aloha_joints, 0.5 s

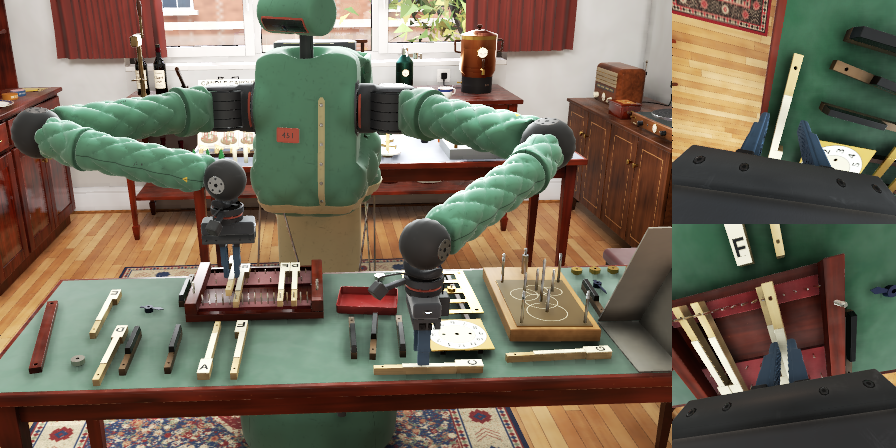R joints 94 40 -99 118 89 -83 -111, 662 -89 877, 0 0 -100, 14 -99 0, 11. L joints 91 44 -100 81 -88 81 -45, 913 320 843, 0 0 -100, -99 -12 0, 40. Torso joints 575. Base. Camera 2026 288 1490, -93 -10 -34, -10 99 -1
[1.596, 0.762, -1.741, 1.420, -1.537, 1.414, -0.793, 0.36, 1.637, 0.706, -1.724, 2.055, 1.558, -1.446, -1.938, 0.10, 0.575, 0.000, 0.000, 0.000]

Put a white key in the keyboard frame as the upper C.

[1.597, 0.761, -1.741, 1.418, -1.536, 1.416, -0.794, 0.36, 1.636, 0.703, -1.745, 2.053, 1.548, -1.427, -1.937, 0.00, 0.573, 0.000, 0.000, 0.000]
